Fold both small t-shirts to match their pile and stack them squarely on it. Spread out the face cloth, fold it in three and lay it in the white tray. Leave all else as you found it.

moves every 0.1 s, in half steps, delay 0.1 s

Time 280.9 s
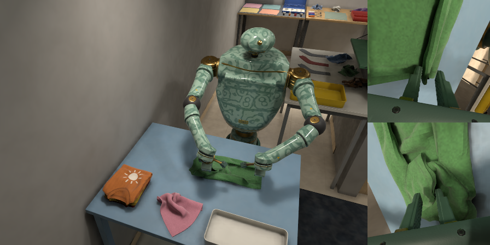C536 R535753506513587548478550416024e511685547 L598756504515579559520439576024e650684500

R497500491490500504500 L497500491487500504500
R497500489484500504500 L497500489482500504500
R496498484480498506500 L497500483476500507500
R494500480477500505500 L496500482473500507500
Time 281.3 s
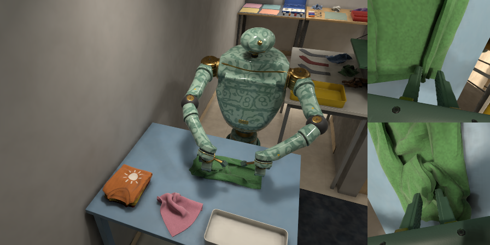C536 R534753504511590541477543412024e508683548 L597756502513585551521447582024e653683500

R494500480477500505500 L496502482472500508500
R494500480477500505500 L494502480472500508500
R494500480476500507500 L494500480472500508500
R494500483479500507500 L494498483473500507500
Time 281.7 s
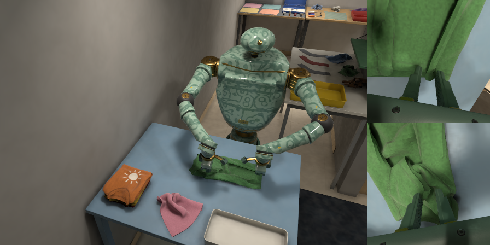C536 R533754499507597525476526407024e502682550 L596757498508594532524467591024e658681500

R496500487483500506500 L494500486476500507500
R496498490484500504500 L497498489480500506500e510488499
R497490491486500503500 L497490491484500504500
R499480493489500503505 L499480493487500504505
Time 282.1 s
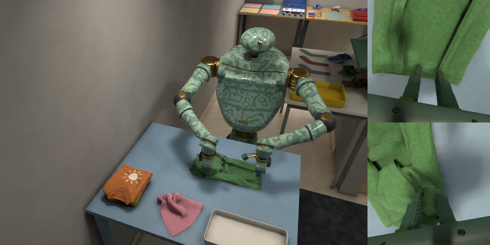C536 R532753495503600510475510404024e497681553 L595756494503599513525487596024e661678499

R499468496491500503500 L499466493489500503500
R499458496493500501507 L499456493489500503503
R499454496493500501500 L499452496490500504500
R500456497494500503500 L500454497491500503500
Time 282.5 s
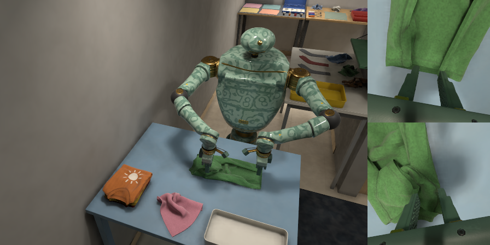C536 R532747494501600503475504403032e495677554 L595750492501600505525495597033e663674499

R501464499496500501500 L500462497
R500476500 L499474499497500500500
R499486499 L497488500
L500496500
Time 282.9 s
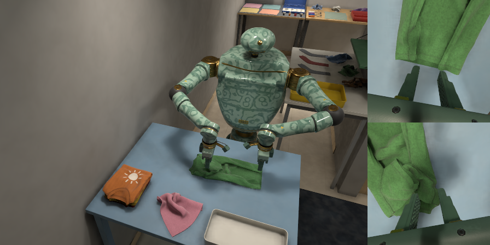C536 R532740494500600500475500403032e493673554 L595742492499600500525500597033e665669499

R501500501
hold
hold
hold
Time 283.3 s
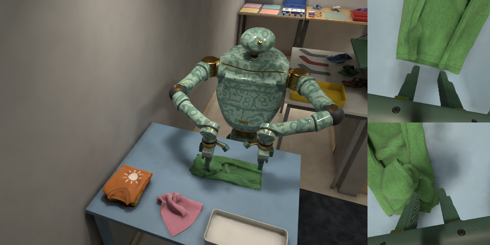C536 R532739494500600500475500403032e493673554 L595741492500600500525500597033e665669499

B501504505
B504513518
B507522531
B508525536
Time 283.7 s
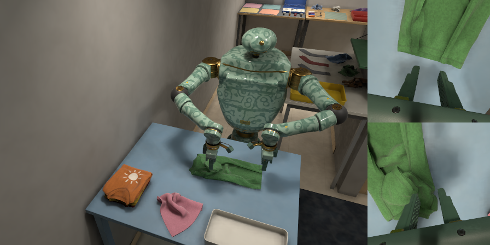C536 R539739489501600500479500402032e497673550 L602741489500600500521500598033e670669499

B506520528
hold
hold
L493496504
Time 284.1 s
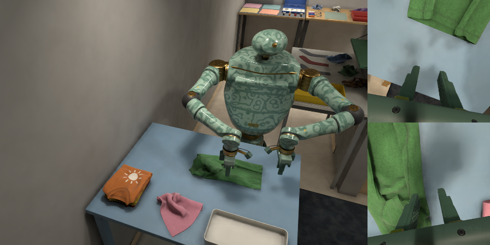C536 R553739481500600500485500401032e509673537 L616741486500600500515500599033e685669500

hold
hold
hold
hold
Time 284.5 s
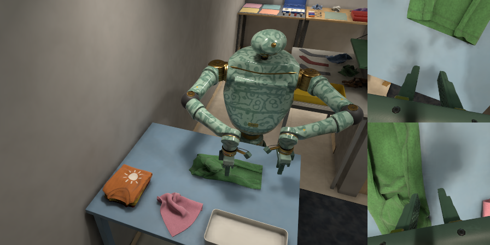C536 R553739481500600500485500401032e509673537 L616741485500600500515500599033e685669500

hold
hold
hold
R501498501500498500500 L500498503500498500500
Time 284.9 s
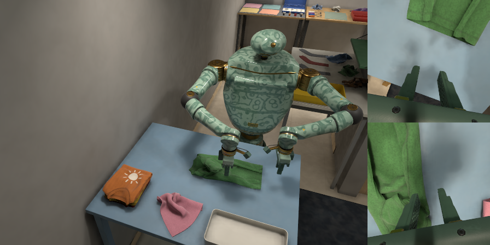C536 R553739481500600500485500401032e509673537 L616741485500600500515500599033e685669500

R504500501500494500500 L499498504500496500500
R508500500500490500500 L497500508500492500500
R513500499500484500500 L497500511500486500500
R516498499500480500500 L496498513500482500500
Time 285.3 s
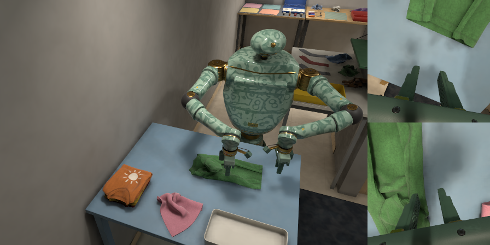C536 R554739481500600500491500400032e509673537 L615741486500600500510500600033e685669500

R518498496500476500503 L494498517500480500503
R521500496500474500500 L494500520500478500500
R523500497500470500500 L494500520500474500500
R525500497500468500500 L493498521500472500500
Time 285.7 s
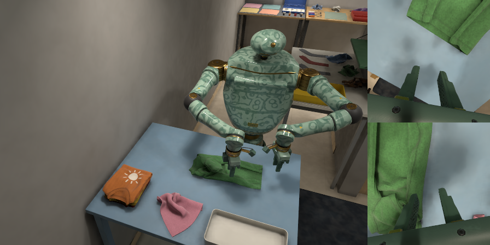C536 R559739480500600501513501401035e513675535 L614741490500600500491500600033e684667499

R527502496499466501500 L491498523500470500500
R530502496497466500500 L490500524500468500500
R530500496499466499500 L490500524501468499500
R528500497500464500500 L490500521501468499500
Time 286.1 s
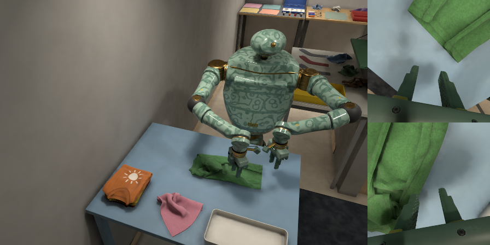C536 R565740479500600500536500407035e517676534 L612741495500600500470500595036e682666499

R528500497500464500500 L490500521500468500500
R530500496500466500500 L490498521500470500500
R528500497500468500500 L490498521500470500500
R527502499499470499500 L490500518500470500500
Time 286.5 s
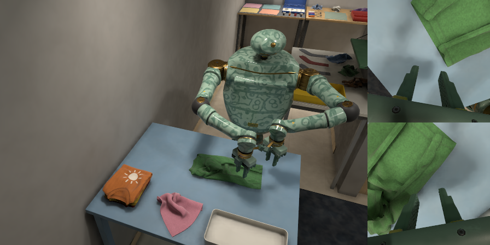C536 R572740478500600501562501421035e524678531 L609741500500600500445500584036e678664498

R525502497499472499500 L490500515500472500500
R527504499500474500500 L487500515500472500500
R527506499499474501500 L489502514500472500500
R530508499499472501500 L487506515500470500500
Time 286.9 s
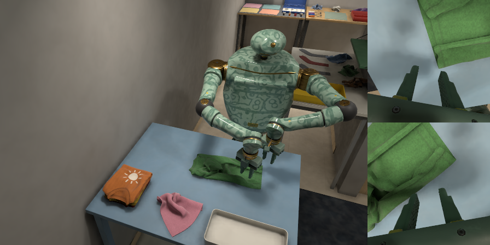C536 R578741478500600500577500436035e528680530 L607742503500600500428500569036e675662498

R533510499500470500503 L484510515500468500500
R533512499500470500500 L486510514500466500500
R533514502499472499500 L486512514500466500500
R533514502499474499500 L486512514501468501500
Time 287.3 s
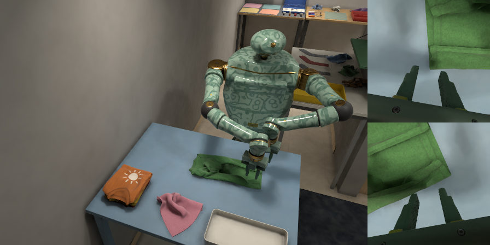C536 R584744477500600500588500453035e534682530 L604744505501600500414501551036e671662497

R528514500500476500500 L486512514501470501503
R525514500500478500500 L489510511500474500500
R520512500500482500500 L491508511500478500500
R514508500499488499500 L494506508500484500500
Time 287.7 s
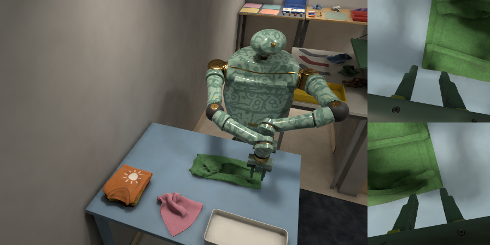C536 R590747477500600501595500470038e539685529 L601747508500600500405500531039e667663497

R510504501499492499500 L496504504500492500500
L497502503
R501500501
hold
hold
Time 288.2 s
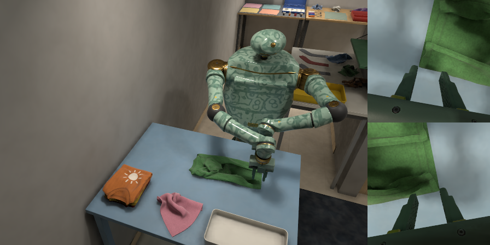C536 R592748477501600500597499475038e541686529 L600748509500600500403500526039e665663497

R501502501500500503500 L500504500499498501500
R503508500 L501508499500498503500
R503516500501500504500 L503514500501500504500
R503520500501500507500 L503520500500500506500
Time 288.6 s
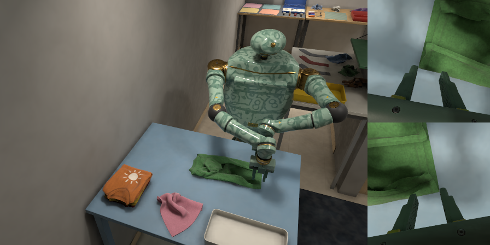C536 R592749477499600500597501475038e543686530 L600749509499600500403499525039e666664497

R504524499501500507500 L504526501501500507500
R504526499501500504500 L504526501503500506500
R503524500501500504500 L503524500501500504500
R500522500 L501522499
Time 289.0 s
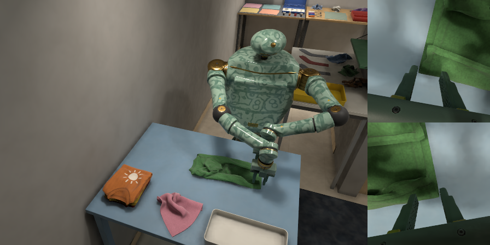C536 R593755477494600502597506475038e548689530 L601755509495600502403494525039e669669497

R501520501499500501500 L500520500
R501518501 L501518501
R499516501 L501516501
R500516500 L499516501
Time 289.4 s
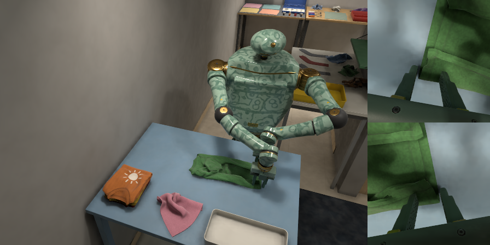C536 R593760477493600502597507475038e551691531 L601760508494600502403494525039e669672497

R500512500 L499512501
R499506501 L500508500
R500504503500500500497
R501502501500500500490
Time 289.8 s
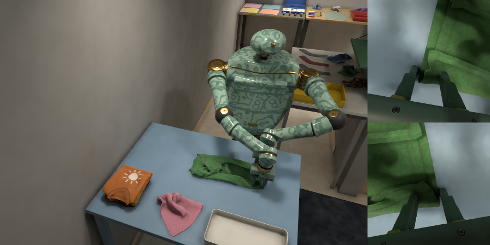C536 R593762477493600502597507475035e552692531 L601762508494600502403493525038e669675498

hold
R500502500500500500509
hold
hold
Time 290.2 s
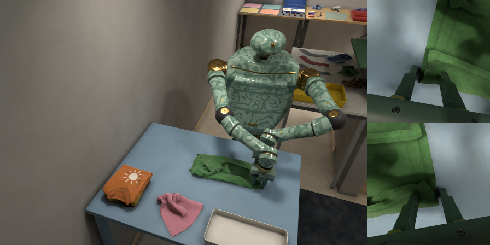C536 R593762477493600502596507475037e552692531 L601762508494600502403493525038e669675498

hold
L501502501500500500500
R499502501500500500496 L499502501500500500495
R494502503 L494500503
R491502503501500499492 L493500504500500500494
R493502501 L494502503
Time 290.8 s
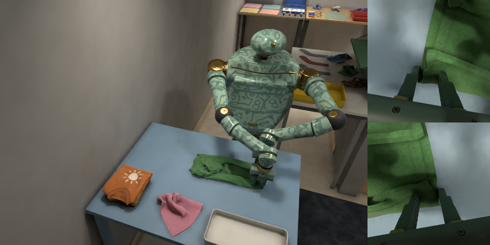C536 R592762477493600502597507475029e551692531 L600762509493600502403493525029e668675497

R494502503500500500496 L496502501500500500496
R494502503 L494502503
R494502503499500499496 L494502503500500500496
R494502503
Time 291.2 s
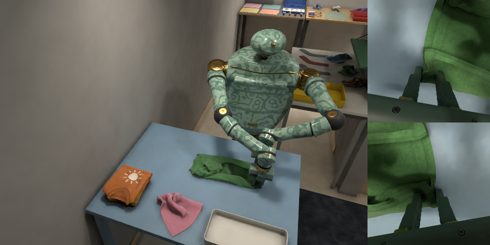C536 R591762478493600501597507475021e549692531 L599762509493600501403493525021e667675497

R494504503500500500495 L496502501501500499495
R494502503 L494502503
R494502503500500500496 L494502503500500500496
R493504501
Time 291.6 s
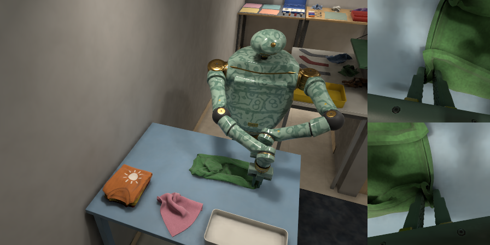C536 R590762478493600501597507475013e548692531 L598762509493600502403493525012e666675497

R496504501501500499494 L496502501499500499494
R496504501501500499494e496494499 L496502501499500499494
R496504501
L499502501
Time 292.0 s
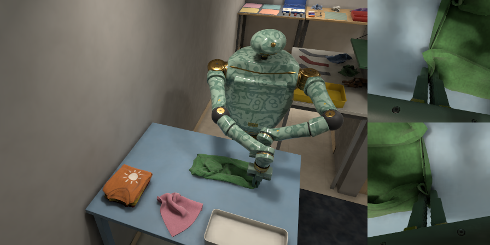C536 R590762478494600502597507475007e547692531 L597762509493600501403493525005e665675497

hold
L499502501500500500490
hold
hold
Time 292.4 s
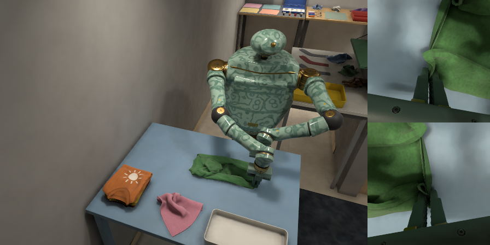C536 R590762478494600502597507475007e547691531 L597762509493600501403493525004e665675497

R499498501 L500498500
R499494501 L500492500
R499488501 L499486501
R499482501 L499482501
R499476501 L499476501
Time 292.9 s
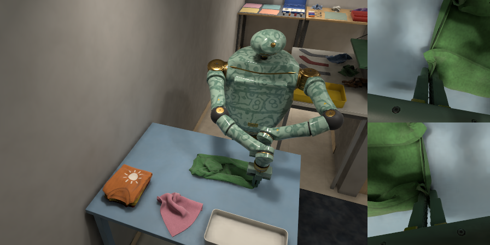C536 R589760478494600502597507475006e546691531 L597760509493600501403493525004e665674497

R496472501 L497472503
R493468501 L494468503
R491466503 L491466503
R491462506 L490464504
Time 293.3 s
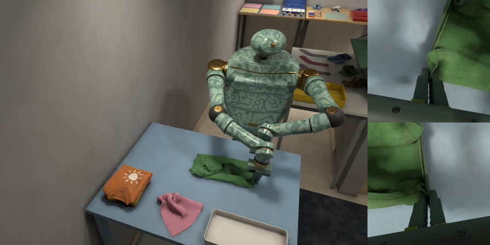C536 R588754478494600502597507475006e543688530 L596754510493600501403493525004e665670497

R487460504 L487460504
R483458506 L483458506
R479458507 L479458507
R476458510 L474458508
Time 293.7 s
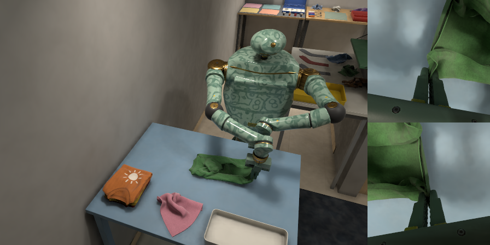C536 R585746479494600501597506475006e538683529 L594746510493600501403493525004e663664497

R473458510 L472458508
R467460510 L467460510
R465462510 L465462512
R462466512500500497500 L460464514500500497500
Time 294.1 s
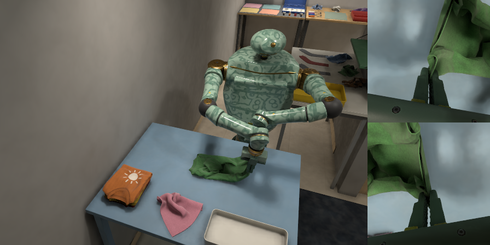C536 R578736481494600501597507475006e527677530 L586736512493600501403493525004e656656498

R460468514500500494500 L459468512500500494500
R457472514499500493500 L456472512499500493500
R455476514497500491500 L455476514497500491500
R456480515497500491500 L455480514497500491500
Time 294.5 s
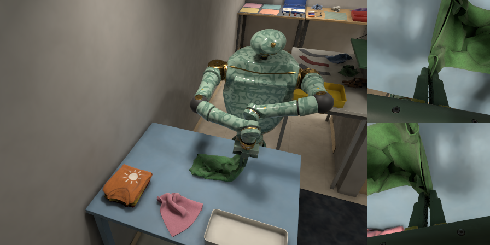C536 R570730483497600500597503475006e519675533 L578729515497600501403497525004e647652500

R457484514500500492500 L457484514497500491500
R459488512500500492500 L459486512497500491500
R460490514499502493500 L460490511497500494500
R462494512499500493500 L462494512497500494500
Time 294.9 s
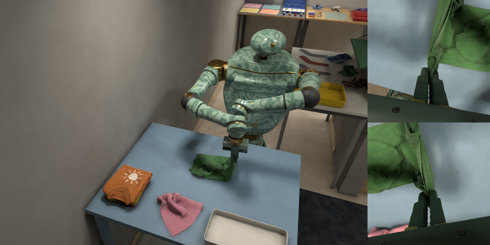C536 R560726486504600499597496475006e507675538 L568726517504600499403504525004e634649505

R466496511499500493500 L465496512497500494500
R469498511497500494500 L470498510497500494500
R473500510499500496500 L474500508499500496500
R479500507500500497500 L479500507499500496500
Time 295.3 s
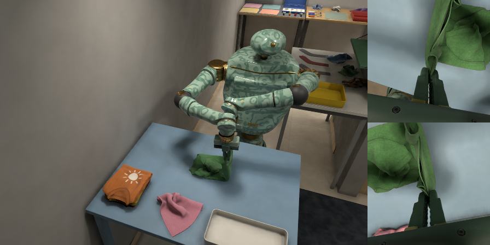C536 R552725489510599497596490475006e498676545 L560725520510600497404510525004e623650511

R483500506500500497500 L483500506499500496500
R489500506500500497500 L490500504
R493500504 L493500504
R499500501
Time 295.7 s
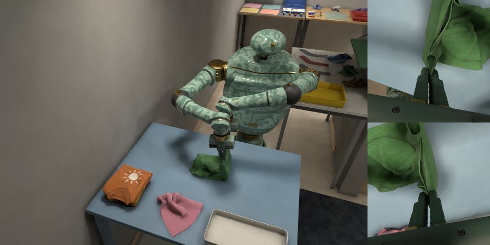C536 R548725490512599497596488475006e496677547 L556725521512599497404512525004e619651513

R500500500500500500490
hold
hold
R501498501
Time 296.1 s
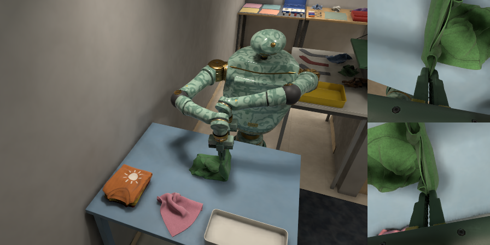C536 R548725490512599497596488475005e496677547 L556725521512599497404512525004e619651513

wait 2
L503500500
R507498499 L507500499 B500499498
R514498494499498499500 L511500497500498497500 B500497496
R521500493499496499500 L517500494500496497500 B500496493
R528500489500496500500 L524498490500496500500 B501494490
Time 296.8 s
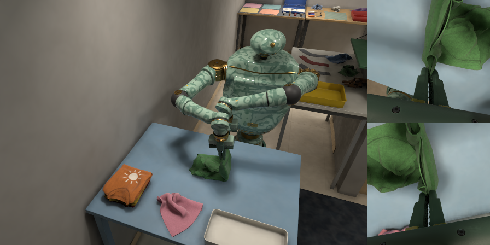C536 R548725489512599497596488475005e496677547 L556725521512599497404513525004e619650513

R538498485500496500500 L533498488500496500500 B501492487
R545500483500494500500 L538500485500494500500 B500490485
R550500482499492499500 L543498483500492500500 B500489483
R554498481497492500500 L547498485499492499500 B501488481
